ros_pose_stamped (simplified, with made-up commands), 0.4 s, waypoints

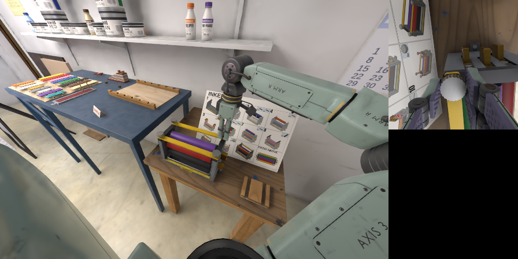R 639 151 1005, 0 0 -100, -100 -3 0, 28. Base. Head 32 39. Camera 228 45 1355, 65 41 -64, 53 -85 0
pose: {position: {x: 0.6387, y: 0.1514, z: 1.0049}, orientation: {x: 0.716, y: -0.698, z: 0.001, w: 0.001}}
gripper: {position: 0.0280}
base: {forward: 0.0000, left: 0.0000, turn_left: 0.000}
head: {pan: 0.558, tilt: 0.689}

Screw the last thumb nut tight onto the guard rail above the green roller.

pose: {position: {x: 0.6388, y: 0.1514, z: 1.0049}, orientation: {x: 0.801, y: -0.599, z: 0.001, w: 0.000}}
gripper: {position: 0.0432}
